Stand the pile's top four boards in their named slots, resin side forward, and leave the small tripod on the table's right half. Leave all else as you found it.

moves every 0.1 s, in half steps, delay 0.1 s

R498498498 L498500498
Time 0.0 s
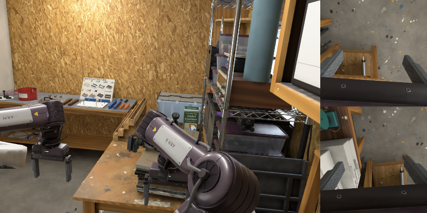C515 R508615415499600500401499513110e526549341 L408621454500600500401500513110e366552388

R498494498 L498496498
R498486498e498486506 L498486496e504490504
R498474498e500472506 L498472496e502474504
R498462496e500462506 L498462498e504464504
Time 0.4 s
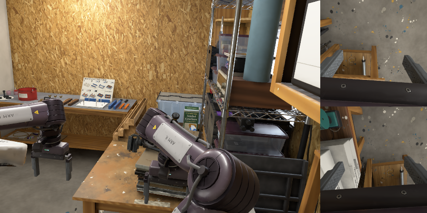C515 R508612415499600500401499513110e526546341 L408618454500600500401500513110e367548388

R498452496e496458506 L498454498e508460502
R498446498e492454506 L498448498e512458500
R498450498e492454506 L498450498e510458500
R498456498e496458506 L498456496e506460504
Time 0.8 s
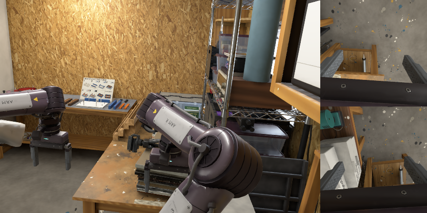C515 R509601415499600500401499513110e525536341 L408607454500600500401500513110e368538387

R498458498e498460506 L498460496e504462504
R498460498e498460506 L498460498e504464504
R498460498e498460506 L496458498e506462504
R498460496e500460506 L498460498e504462504
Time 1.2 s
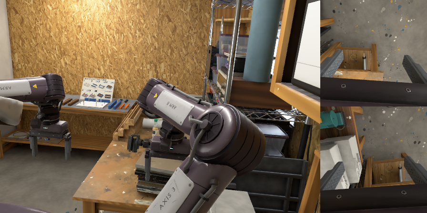C515 R509592415499600500401499513110e525527341 L408597454500600500401500513110e367529388

R498458496e498460506 L498458498e506462504
R498456498e496460508 L498458496e506462504
R496458498e498460508 L498460496e504462504
R496458498e498460508 L498460498e506462504
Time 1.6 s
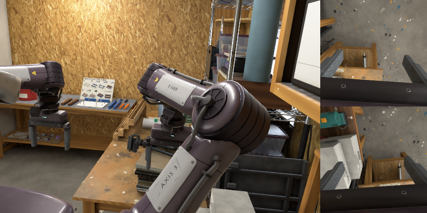C515 R508583415499600500401499513110e525518341 L408588454500600500401500513110e367520388

R498460498e498460506 L498462498e504464504
R498470498e504464506 L498470496e500466508
R498482496e506476508 L496482496e498478508
hold
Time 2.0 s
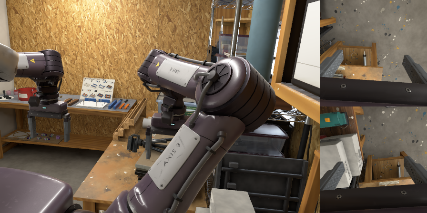C515 R508576415499600500401499513110e526510341 L408582454500600500401500513110e366512388

L498498498
hold
hold
hold
hold
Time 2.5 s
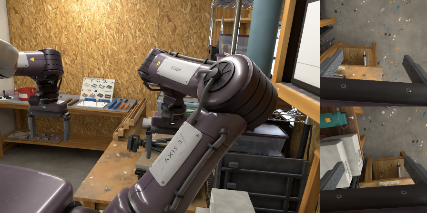C515 R509576415499600500401499513110e526510341 L408582454500600500401500513110e366512388

B502503499
B505506497
B507510495
B510513493
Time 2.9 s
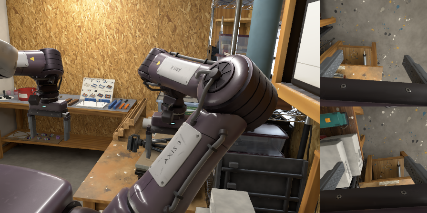C515 R508576416499600500401499514110e524510342 L408581455500600500401500514110e365513391

B513517492
B515521490
B517524488
B520526486
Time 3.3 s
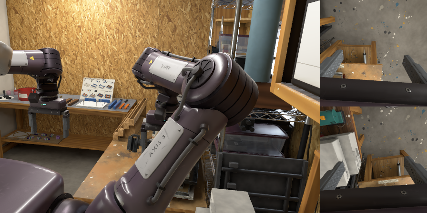C515 R503576421499600500401499517110e516510347 L404582463500600500401500517110e359513400

B522529485
B524533484
B527536483
B529538481
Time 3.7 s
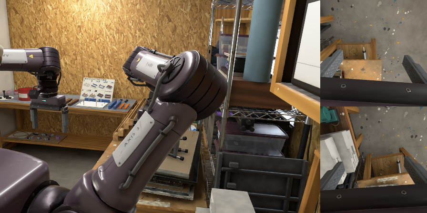C515 R496576429499600500402499522110e505510355 L399582476500600500402500522110e351513417

B531540479
B533543478
B535546477
B536548476
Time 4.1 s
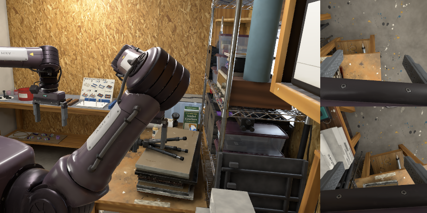C515 R487576441499600500404499528110e491510367 L393582494500600500404500528110e341513439

B538549475
B539551475
B540552474
B542554472
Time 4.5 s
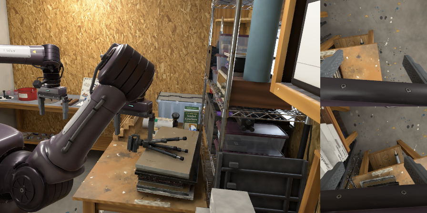C515 R476576456499600500406499535110e474510382 L387582517500600500406500535110e331513466

B543555472
B543556472
B544557471
B544557471
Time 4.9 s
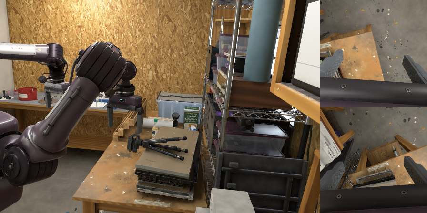C515 R467576474499600500410499544110e458510401 L383582542500600500410500543110e323513497

B545558471
B545558471
B545558470
B544557471
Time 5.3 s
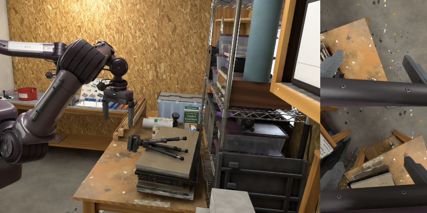C515 R458576494500600500414499552110e443510421 L381582569500600500414500552110e317512530

B544557471
B543556471
B543555472
B542554473
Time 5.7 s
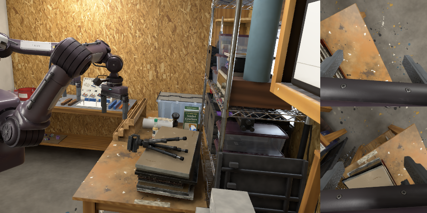C515 R452576513500600500419499559110e430510442 L382582596500600500419500559110e314512562

B541553473
B539552474
B538550475
B536548476
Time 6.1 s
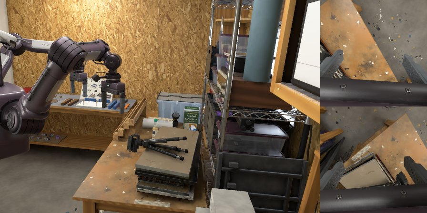C515 R448576532500600500425499566110e420510463 L385582620500600500425500566110e314512591

B535545477
B533543478
B532541479
B529539480
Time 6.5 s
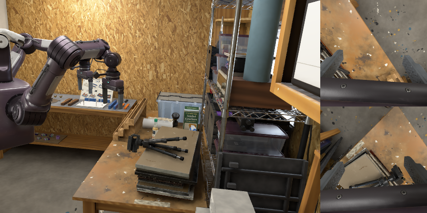C515 R445576549500600500429499571110e413510481 L389582640500600500429500571110e316512616

B527536482
B525533483
B523530485
B520528486
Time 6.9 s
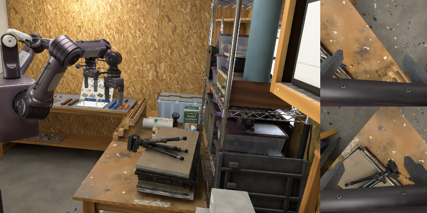C515 R444576561500600500434500575110e408510494 L393582656500600500434500575110e319512635

B518524488
B516521490
B513517492
B510514493
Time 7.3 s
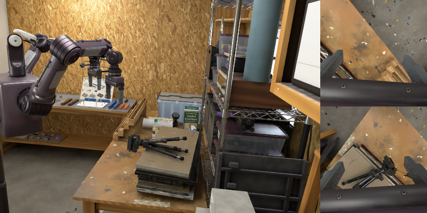C515 R444576570500600500436499577110e406510503 L396582666500600500436500577110e321512647

B508511494
B505507496
B502503498
B501503497
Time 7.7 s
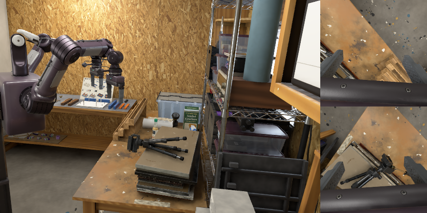C515 R443576573500600500437500578110e405510506 L397582670500600500437500578110e322512651

B504508491
B508516482
B512524473
B516532465
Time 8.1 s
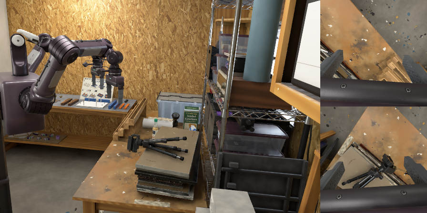C515 R443576571500600501441499580110e401510509 L401581670500600501441499580110e325513657

B519538457
B522544450
B525548444
B528552439
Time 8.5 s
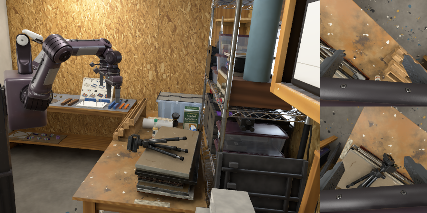C515 R440576575500600501452499588110e388510518 L412582679500600500452500588110e337513676

B530555435
B531558432
B532559430
B532560430
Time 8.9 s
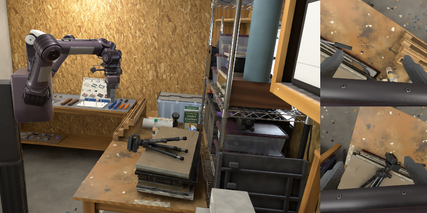C515 R437576577500600501472499596110e374510533 L431582684500600500472500596110e357513698

B532559431
B531557433
B529555436
B527551440
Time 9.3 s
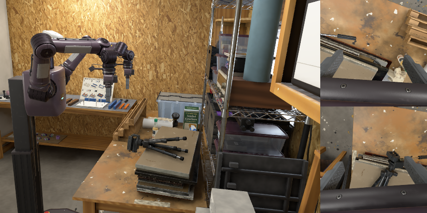C515 R434576581500600500493500600110e363510551 L451582688500600500493500600110e381513716

B525547445
B522542452
B518536459
B514529466
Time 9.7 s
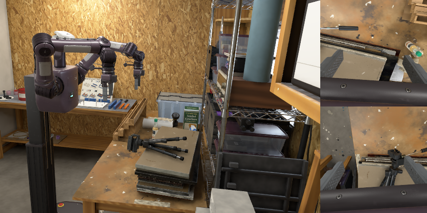C515 R432576584500600500509500600110e358510565 L467582686500600500509500600110e401512725

B511522474
B507515483
B503507492
hold
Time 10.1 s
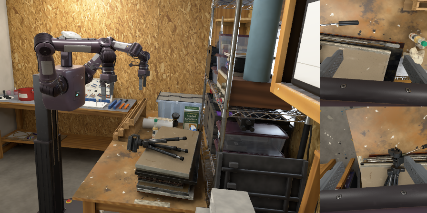C515 R432576586500600500516500599110e356510570 L473582685500600500516500599110e408512728

hold
B502501500
B509502499
B519504499
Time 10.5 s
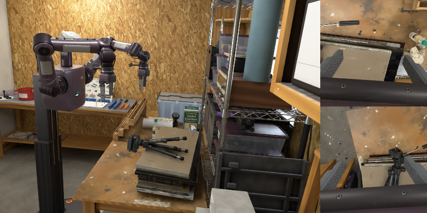C515 R431576585501600501516499599110e358510570 L473581684500600500516500599110e410512728

B528506500
B531506500
B528505499
B519504499
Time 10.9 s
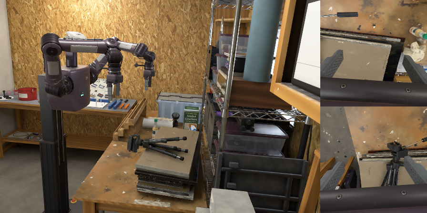C515 R445577585500600501516499599110e371510570 L487582685499600500516500599110e423513727

hold
hold
hold
hold
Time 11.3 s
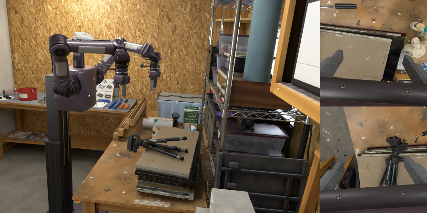C515 R447576586501600500517499599110e371510570 L488581685500600500517500599110e424512729

hold
hold
hold
hold
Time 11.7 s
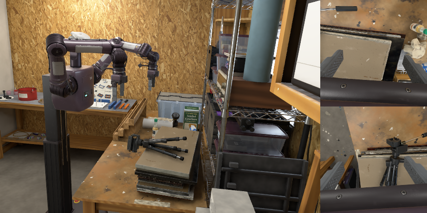C515 R448577585500600501517499599110e373510571 L490582684499600500516500599110e425513728

hold
hold
R465482467509474480466 L502522510512526494500
R444470434515446461500 L515548519524552489500
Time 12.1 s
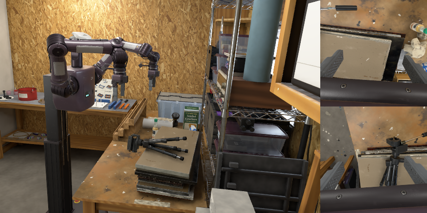C515 R446576585502600501513499599110e365513566 L489582685501600501519499598110e424512727

R444482434518438453500e365590417 L513550514529560485500
R460500449518440451500e396610428 L512544512529560485500
R485510475516446457500e446624430 L511542516526554487500
R508516498511452462500 L513538518522546489500e510508498
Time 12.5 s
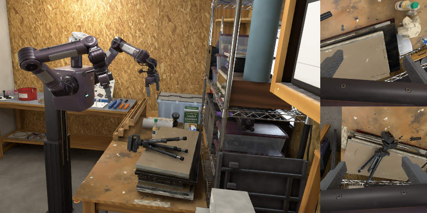C515 R436573571533591524465488593087e342538547 L492593688516597520559475577110e424512724

R518520509507456466500 L517536519518542491500e514512506
R521520515505462468500e511596468 L515532519516538491500e516512509
R523520519503466472500 L508524512514532490500e512508506
R523518523501468476500 L502520508514528492500e508506500
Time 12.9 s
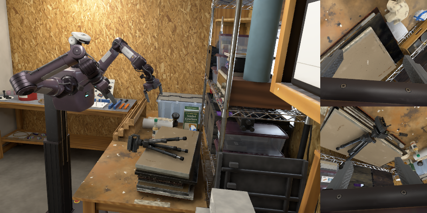C515 R441578573545579542435496576076e345560540 L496601692530592526577460550110e426514727

R523518523503470476500 L502520508514528492500e512510502
R531524531501466474500 L506524510516534493500e516514511
R552536556497452466500 L512536514522548489500e523524519
R573550579493442462500e603584486 L517546515526558487500e527528525
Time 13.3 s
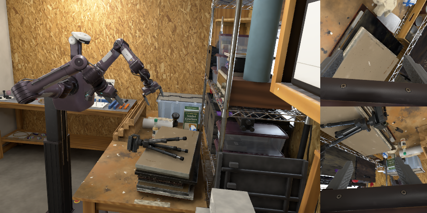C515 R448583579546569555417511555076e350567538 L497606693543586528584451523110e429517730

R581558589487440464500e628582496 L521552515529562485500e533540537
R579558593479442467500e628548510 L522552513531564485500e540556553
R569562596471444473500e623514520 L516548513531564485500e540570567
R557568592465444477500e619486528 L512546512529564483500e531580579
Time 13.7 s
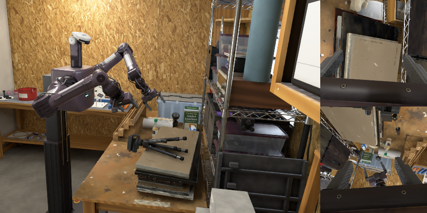C515 R466596598535566567408538511076e378579540 L502618695564574521576443470110e437528742

R549578578455442480500e619464540 L512546510529566483500e521590587
R548584558445442482500e618446552 L512546510531564483500e501574588
R545578534440446486500e606430562 L512546508529562485500
R540568511440450488500e590424567 L512544506528560487500
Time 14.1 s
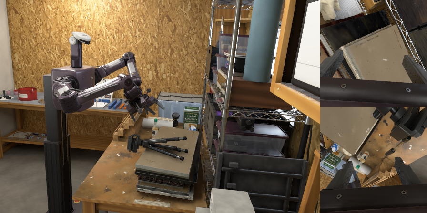C515 R478614614518584551422543455076e402567550 L505629697577564501544448427110e437543761

R537550485440456490500e573418573 L508540504526556487500
R533534465442464494500e559418576 L506538502522552487500e476536551
R534526453440466494500e549420584 L506538502522554487500e476564561
R536522445436462494500e545426594 L508540506524556487500e474568555
